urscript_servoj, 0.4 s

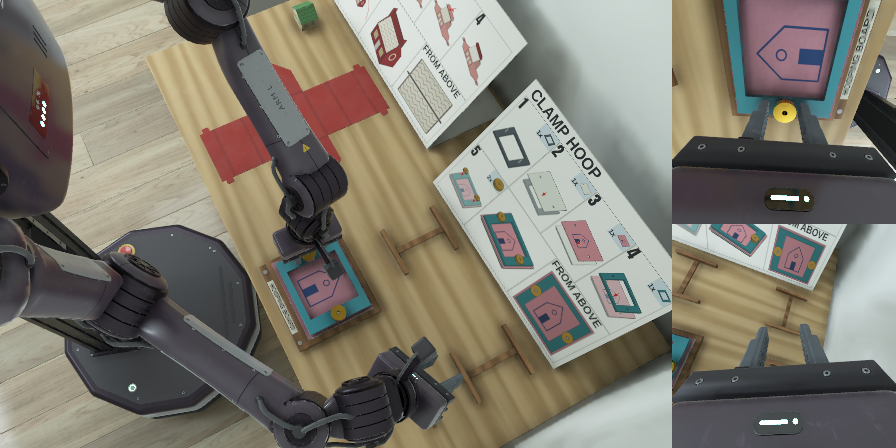R joints 13 -9 46 85 -48 -57 137, 580 -336 186, 67 21 -71, 56 -77 30, 40. L joints 57 -10 -110 46 -58 -15 -105, 411 -73 43, 0 0 -100, -96 -28 0, 37. Torso joints 920. Base. Camera 381 -424 1134, 8 34 -94, 99 -16 2
servoj([0.2331, -0.1602, 0.7957, 1.4783, -0.8322, -0.9910, 2.3973]) # right
rq_move(163) # right
servoj([0.9982, -0.1800, -1.9199, 0.8106, -1.0176, -0.2572, -1.8346]) # left
rq_move(170) # left
set_torso([0.920])
set_base([0.000, 0.000, 0.0000])

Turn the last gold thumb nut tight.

servoj([0.8785, -0.1302, -1.6482, 0.7968, -1.0634, -0.4926, -1.0988]) # left
